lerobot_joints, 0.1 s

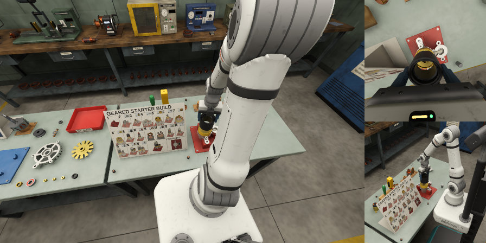R joints 19 12 134 -1 34 2, 396 -118 203, 0 -1 -100, -36 -93 1, 80. Torso joints 559. Base. Head -15 53. Camera -4 131 782, 58 -16 -80, -26 -97 0
{"j1.pos": 19.1, "j2.pos": 11.7, "j3.pos": 134.5, "j4.pos": -0.8, "j5.pos": 33.7, "j6.pos": 2.4, "grip.pos": 72, "t1.pos": 559.1, "forward.pos": 0.0, "left.pos": 0.0, "turn_left.pos": 0.0, "pan.pos": -14.9, "tilt.pos": 53.0}

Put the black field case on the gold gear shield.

{"j1.pos": 18.8, "j2.pos": 11.8, "j3.pos": 134.5, "j4.pos": -0.6, "j5.pos": 33.7, "j6.pos": 2.6, "grip.pos": 64, "t1.pos": 559.4, "forward.pos": 0.0, "left.pos": 0.0, "turn_left.pos": 0.0, "pan.pos": -14.9, "tilt.pos": 53.0}
